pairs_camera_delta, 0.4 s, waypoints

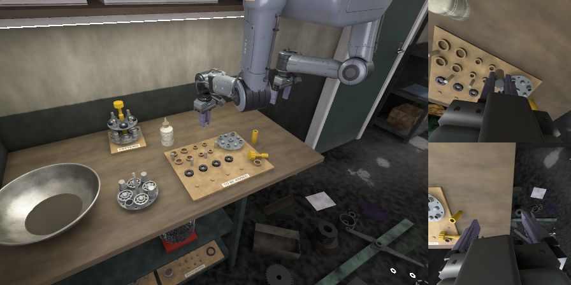R 339 -228 1199, -4 80 59, 77 -35 53, 94. L -44 -94 1089, -3 80 60, 68 -42 61, 22. Base. Camera 1519, 4 -80 -60

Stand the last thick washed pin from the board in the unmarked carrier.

R: position x=+0 y=+0 z=+0 rotation rx=+0.1 ry=+0.0 rz=+0.0 | L: position x=-74 y=+33 z=-122 rotation rx=+0.4 ry=-10.1 rz=-7.4 grip=-22 | base forward=+0 left=+0 turn_left=+0.0
